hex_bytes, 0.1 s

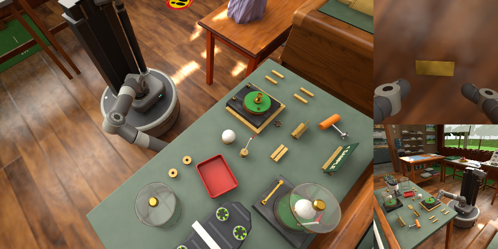R -149 1410 427, -1 100 1, 21 -1 98, 66, tips 0 -45 176, 30 125 157, 0 44 178, -30 125 157. Base. Camera 1501, -7 88 48, 100 8 0

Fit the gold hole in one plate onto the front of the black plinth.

7FE7FF860800800800916800800800800800800800800800800800800800800800
